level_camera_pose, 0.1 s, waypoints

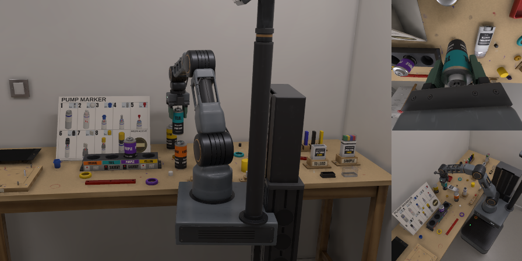R -76 448 1725, 0 100 0, 95 1 32, 51. Base. Camera 647, 0 29 96, 100 -1 0
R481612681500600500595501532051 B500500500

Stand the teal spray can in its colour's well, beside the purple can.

R466606674499600500595501532042
